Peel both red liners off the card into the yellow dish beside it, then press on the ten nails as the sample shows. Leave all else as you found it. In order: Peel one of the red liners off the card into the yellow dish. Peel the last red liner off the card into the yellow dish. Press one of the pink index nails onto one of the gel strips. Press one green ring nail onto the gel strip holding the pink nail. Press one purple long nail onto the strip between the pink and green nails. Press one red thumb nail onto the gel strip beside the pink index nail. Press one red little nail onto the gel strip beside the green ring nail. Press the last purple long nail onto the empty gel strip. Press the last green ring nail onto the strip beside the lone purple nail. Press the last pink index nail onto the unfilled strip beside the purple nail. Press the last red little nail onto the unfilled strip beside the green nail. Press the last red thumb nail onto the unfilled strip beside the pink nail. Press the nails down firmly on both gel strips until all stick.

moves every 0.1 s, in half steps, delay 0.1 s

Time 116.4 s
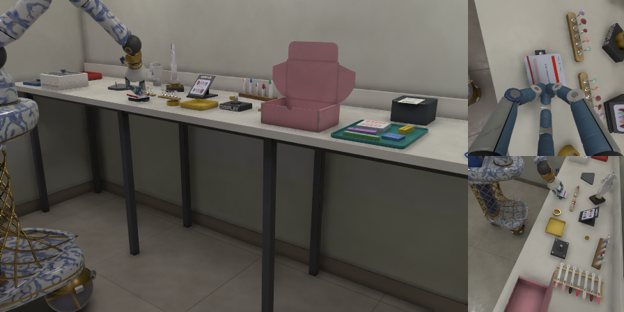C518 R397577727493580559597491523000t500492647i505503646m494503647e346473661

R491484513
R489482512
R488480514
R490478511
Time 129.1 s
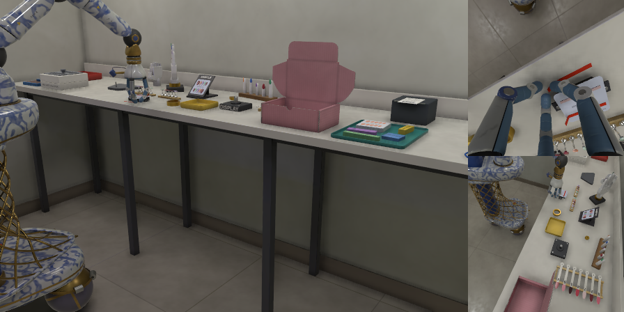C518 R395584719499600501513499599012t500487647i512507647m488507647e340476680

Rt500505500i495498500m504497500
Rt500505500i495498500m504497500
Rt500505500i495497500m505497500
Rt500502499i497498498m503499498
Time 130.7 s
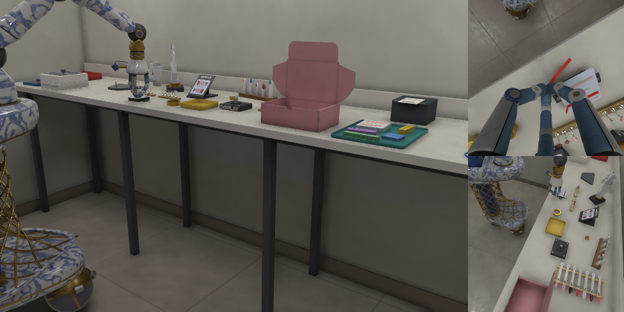C518 R397578717487599511513491599000t500493646i507504646m493504646e345476672

R510482489520500526500t500503499i497497498m504498498
R509484491517500520500t500504498i496497498
R505492494510500512500t500503499i497498499
Ri498499499m503498498
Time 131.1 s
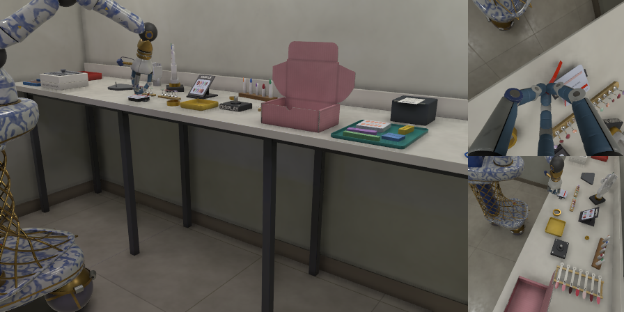C518 R398574715471593523515480597000t500493646i507503646m493504646e351481666

Rt500502499
hold
R501498498
R506488497502508501500
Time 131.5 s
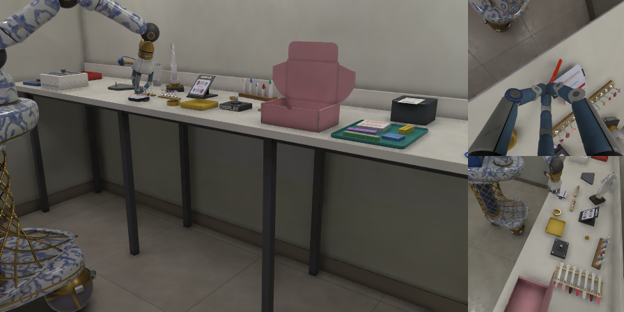C518 R398574715470592524516480597000t500493646i507504646m493504646e351481666

R513476493503520504500
R520466488502528505500
R526460484502534505500
R534460482504534505500
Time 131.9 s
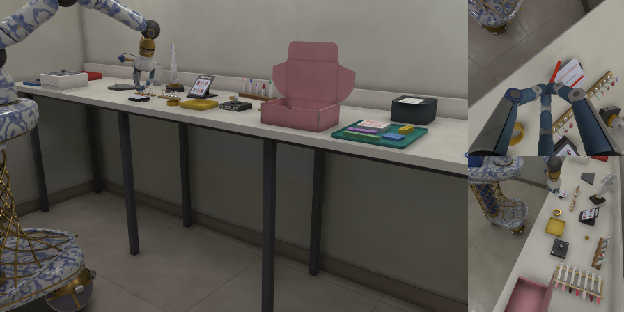C518 R402568713472591529530480593000t500493646i507504646m493504646e351479664

R541466478504534505500
R541478478504534505500
R536486483503534504500
R537494481502534505500
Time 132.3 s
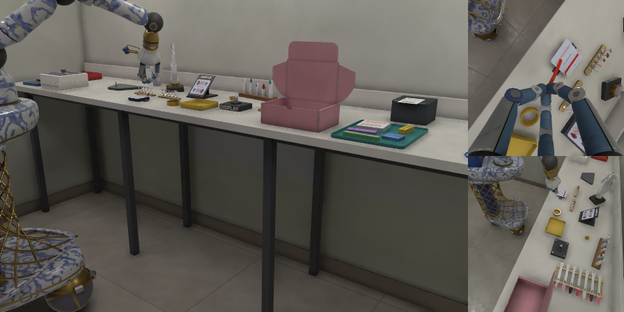C518 R410562709477589539553478582000t500493646i507504646m493504646e351479660

R543496478503536506500
R550500474504536505500
R553498471504536505500
R553500471504538505500
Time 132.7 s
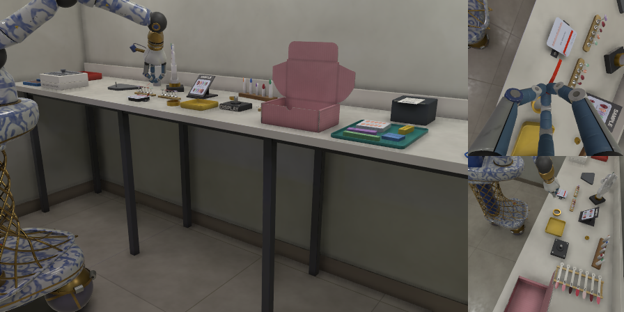C518 R420561705484588545573480565000t500493646i507504646m493504646e355482657

R556500471503538504500
R555500472503538504500
R555500472504538505500
R556498471504538505500
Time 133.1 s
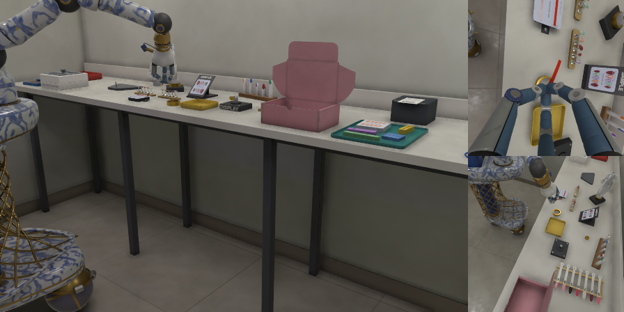C518 R432561699494586550589482542000t500493646i507504646m493504646e358487654

R556498471504538505500
R554500474502538505500
R555500472502538505500t500503499m504498498
R551500475504536505500i497499499m505498498
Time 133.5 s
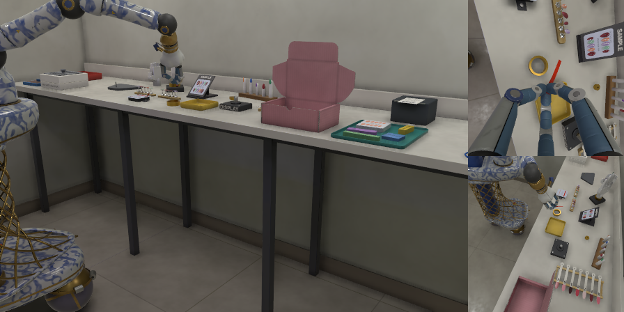C518 R444561693504585552598486515000t500493646i507504646m493504646e362493652

R547502475504536505500t500503498
R540502480503536504500i496498498
R532508485503536504500
R527520487504530502500
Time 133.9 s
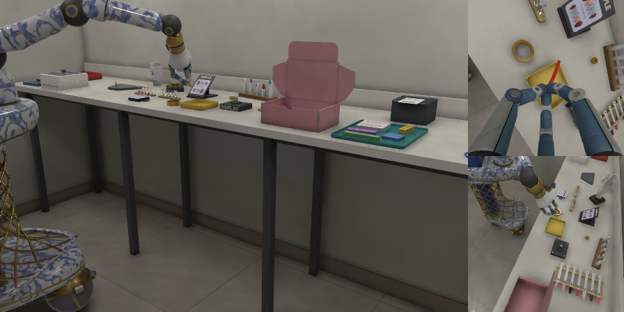C518 R453561688515584552599489489000t500494646i507504646m494504646e364497651

R527534487502520501500
R518546491501518503500t500503499m504497498
R508552497501518503500
R500546500502516501500
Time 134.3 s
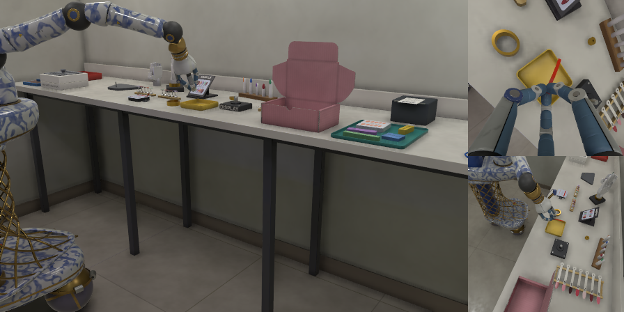C518 R458569686521584550596492473000t500493646i507504646m493504646e365500651

R500536500500512500500
R500520500
R500506500500502500500
hold
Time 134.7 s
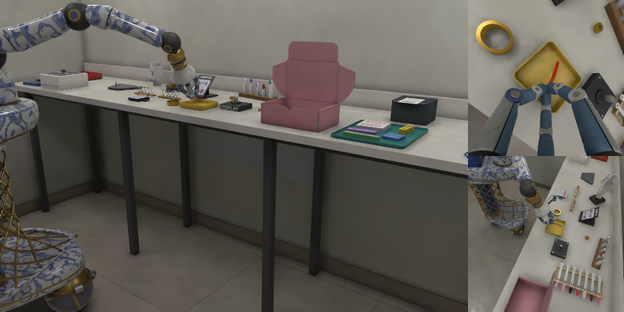C518 R458576686524584549594493466000t500494646i507504646m494503646e365500651

hold
R499500502t500502499i497499499m503499498
Rt500501500i499500500m501500500
Rt500499500i501500500m499500500
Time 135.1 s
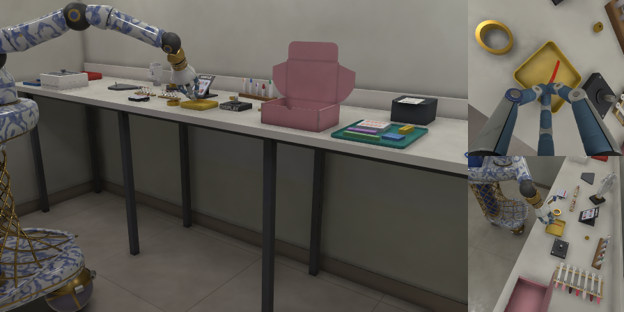C518 R458576686524584549594493466000t500494646i507504647m494504646e365500651

Rt500498500i501500500m499501500
Rt500498500i502501500m498501500
Rt500497500i502501500m498501500
Rt500495500i504503500m496502500
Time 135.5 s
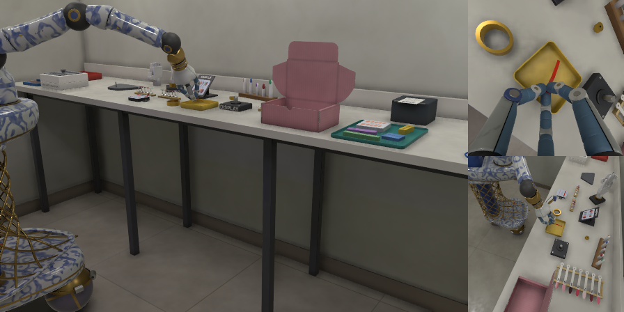C518 R458576686524584549594493466002t500492646i509505647m492504646e365500651

Rt500495500m496502500
hold
Rm498502501
hold
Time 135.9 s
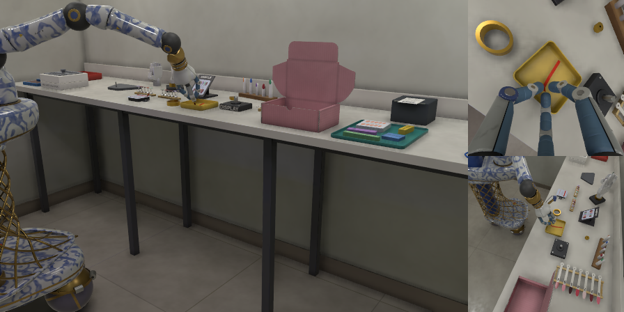C518 R458576686524584549594493466011t500487646i512507647m488506646e365500651

Rt500499501
R498498499
R499486497
R497472496
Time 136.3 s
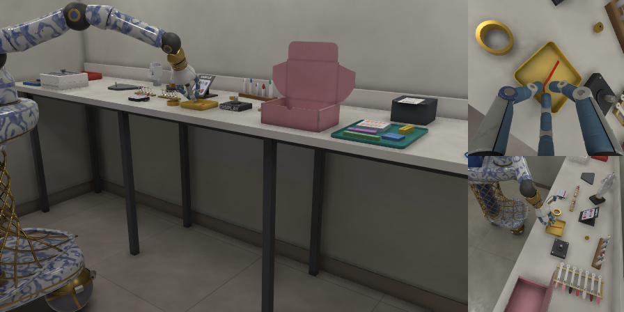C518 R458576686524584549594493466013t500485647i512507647m488507647e365499651

R492456498
R484444501
R468452513502494501500
R455468526504486502500
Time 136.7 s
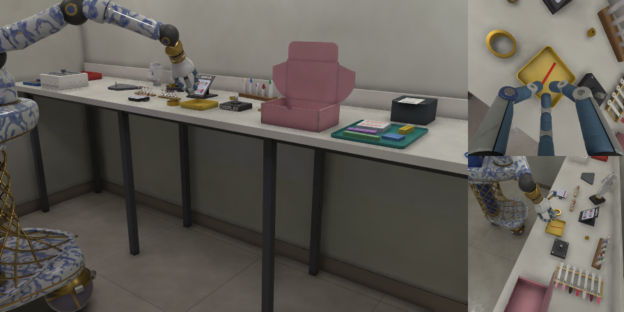C518 R456566686524583549594493466013t500485647i512507647m488507647e361491651

R440484541505478503500
R427494552507472504500
R419498559507468504500
R416500562507468504500
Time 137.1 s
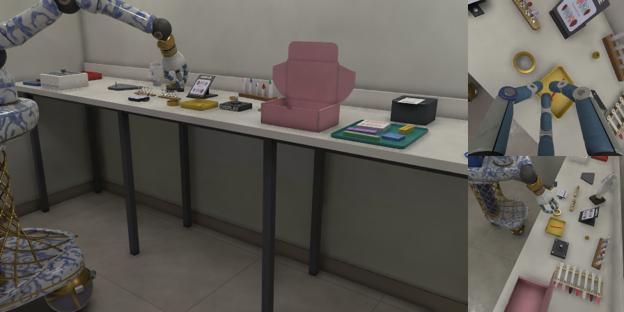C518 R442563695514582556598495482013t500485647i512507647m488507647e356483652

R412502565507468504500
R412502565507468504500
R416502565509468505500
R420504562509468505500
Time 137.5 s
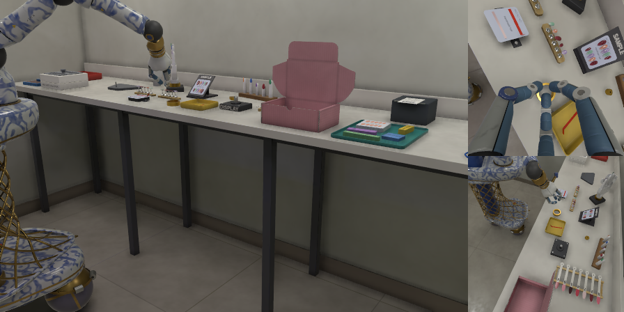C518 R423563709500579562600497505013t500485647i512507647m488507647e352478654

R433510555507474504500
R447516549505480503500
R461528545504488502500
R471538543
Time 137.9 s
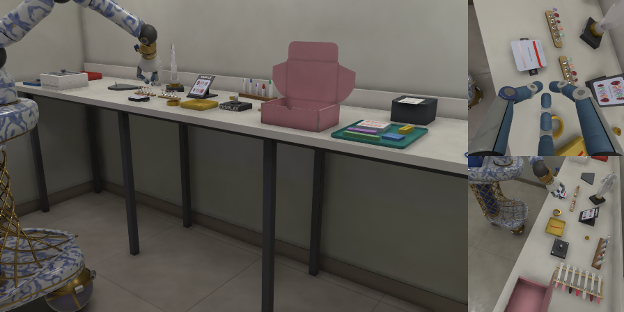C518 R410566720487576564598498522013t500485647i512507647m488507647e351478657

R484540535
R493536526
R497526519
R497514510
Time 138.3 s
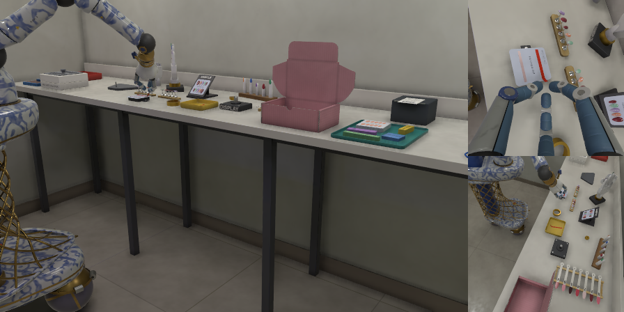C518 R406574727486575564597499523013t500485647i512507647m488507647e353481660

R498508504
hold
hold
hold
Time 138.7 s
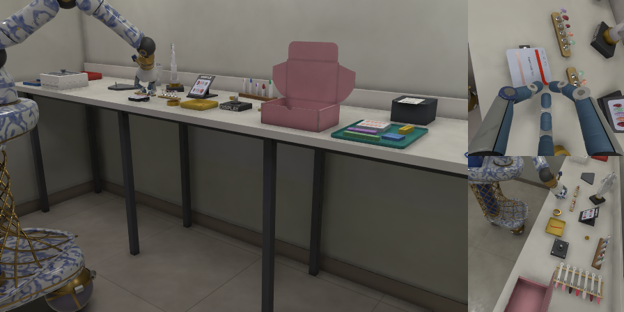C518 R406575728486575564597498523013t500485647i512507647m488507647e354482660

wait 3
R499506506
R498514512
R496518516
R495516513
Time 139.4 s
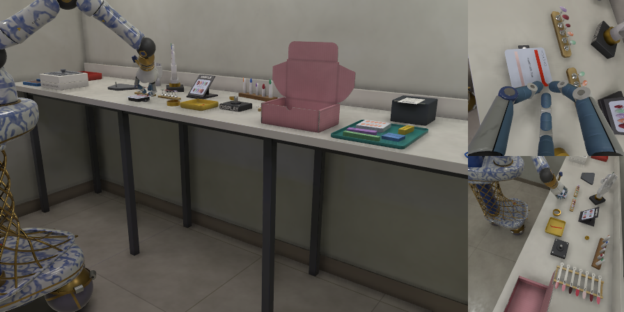C518 R406577730486575564597498523013t500485647i512507647m488507647e354483661

R496514512
R497512510
R498506508
R495500504498500499500
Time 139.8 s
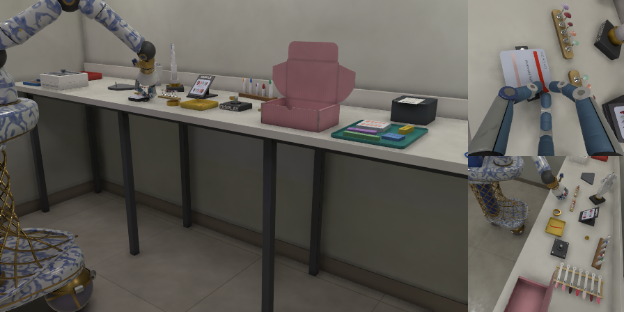C518 R405580732486575564597499523013t500486647i512507647m488507647e355484662

R494496503497500496500
R494492503497500494500
R495490504495500493500
R495490506493500492500
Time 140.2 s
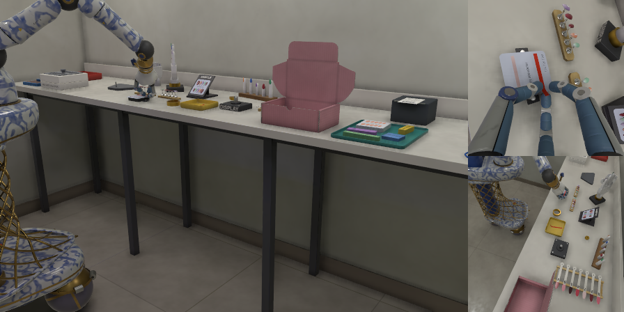C518 R404579733489577563597496523013t500486647i512507647m488507647e353482663

R495490506493500492500
R494490503495500493500
R496494503
hold
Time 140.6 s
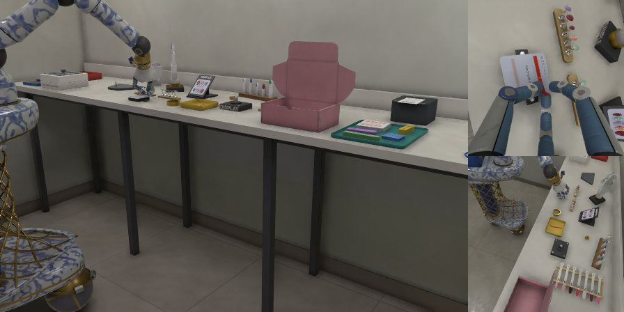C518 R403577734493580559597492523013t500486647i512507647m488507647e350479665

hold
hold
Rt500504500i497498500m503498500
Rt500506500i496497500m505497500
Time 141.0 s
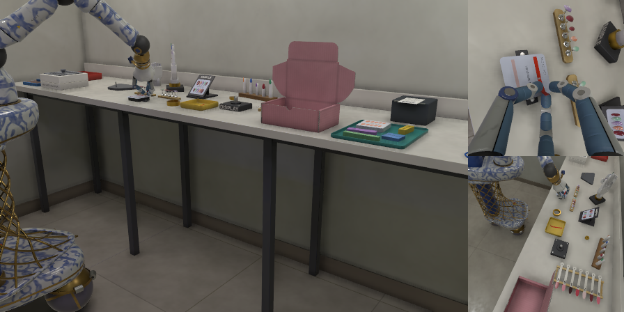C518 R403577734493580559597492523013t500486647i512507647m488507647e350479665

Rt500506500i495497500
Rt500506500i495497500m505497500
Rt500505500i495497500m505497500
Rt500502498i497499498m503498498
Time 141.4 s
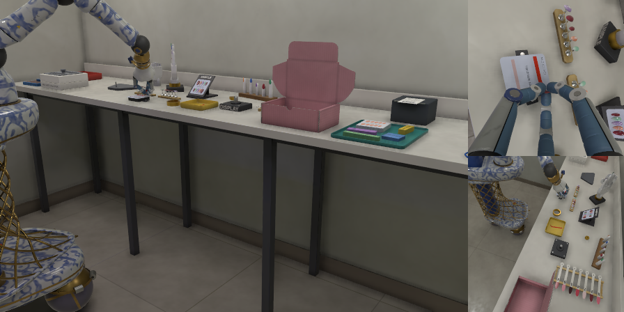C518 R403577734493580559597492523002t500492648i508505648m492505648e350479665

Rt500505496i493496495m507495495
Rm506496495
Rt500505498i495497497m505497497
R499498502t500504499m504497498
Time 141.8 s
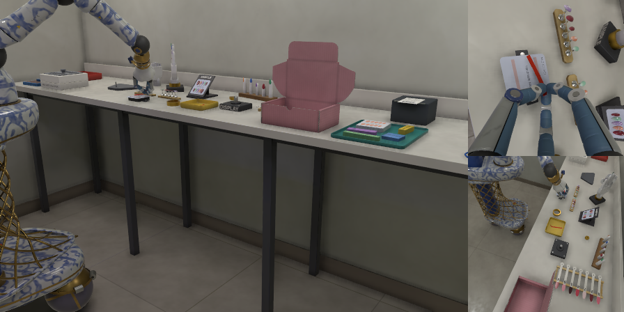C518 R403577734493580559597492523000t500493646i507504646m494504646e350479665

R497496505
R496492507
R495490509
R492486511
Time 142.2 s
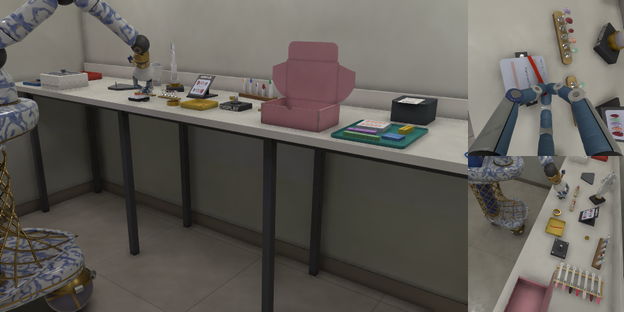C518 R402576735493580559597492523000t500493647i507504646m494504647e349478666

R489482512
R489478512
R489478512
R490478511
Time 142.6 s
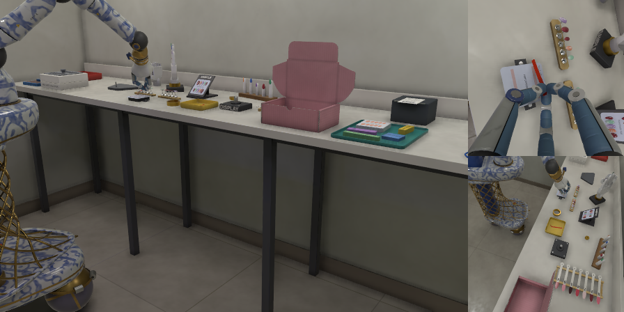C518 R400573738493580559597492523000t500493647i507504646m494504647e347476667

R492478507
R496482503
R499488502
R499494502
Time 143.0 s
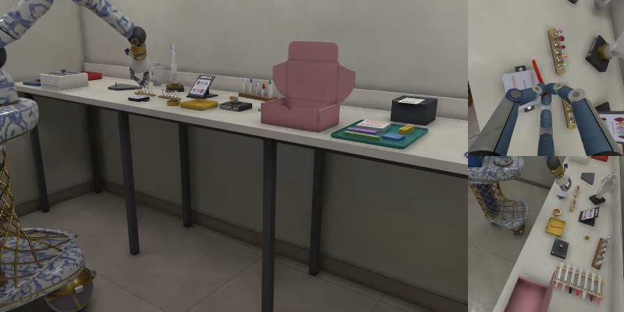C518 R399568739493580559597492523000t500493647i507504646m494504647e345474667

hold
hold
hold
R507488495
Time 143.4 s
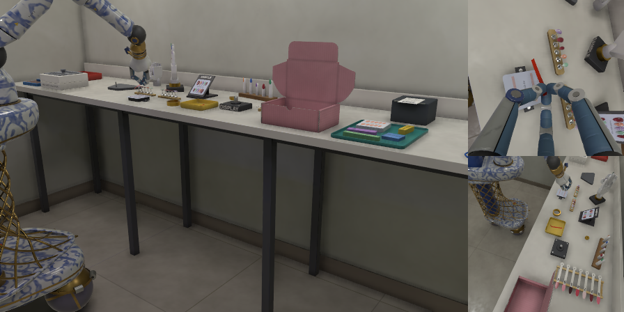C518 R399568739493580559597492523000t500493647i507504646m494504647e345474667

R516478486
R532466474
R545462465
R551472459500510500500m504495497
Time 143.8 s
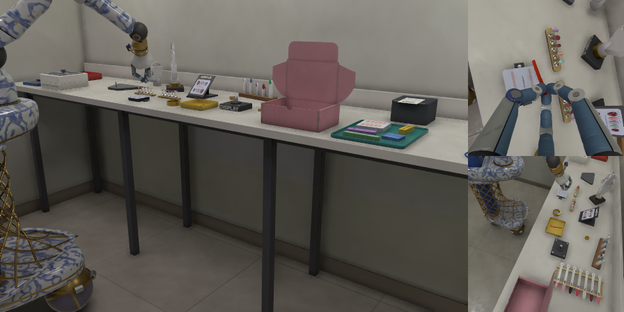C518 R404563736493580559597492523000t500493647i507504646m494504647e345473665

R555486456500522500500
R565496448503528499500
R577500439503530499500
R583502433503532499500
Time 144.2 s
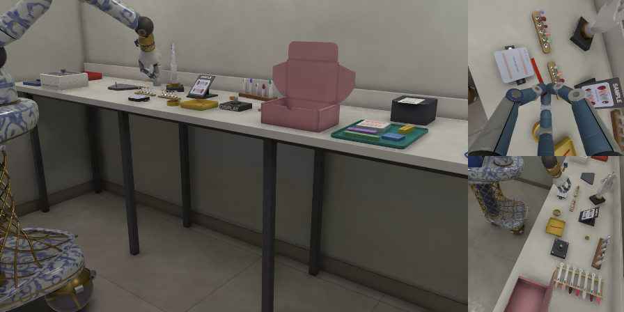C518 R417560725502580561599492508000t500493647i507504646m493504647e348475661

R585502432503534499500
R586502430503534499500
R587502433504534497500
R587502433502534496500m505496497
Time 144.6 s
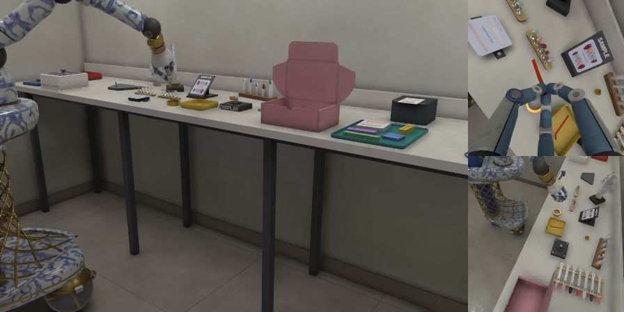C518 R436561711516578560598492484000t500493647i507504646m493504647e353480656

R585502432501534498500m504496497
R585500432503534499500m505496497
R584502435504532497500t500505498i494496497
R570506444502530496500m506495497
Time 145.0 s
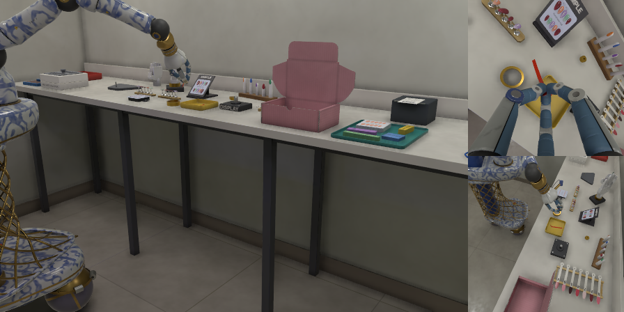C518 R454561696531577555592492460000t500493647i507504646m493504647e359488653

R554512458501528498500
R540522471501518498500
R529536479
R516548486t500504498i496497498m504496497
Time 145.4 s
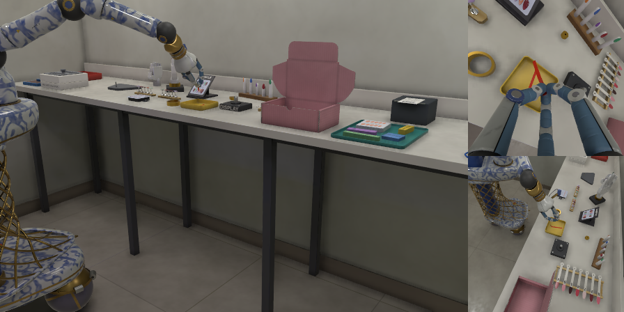C518 R465565688539577551584492447000t500493647i507504647m494504647e363495652

R505552494
R502546501
R499534502i495497497
R500518500
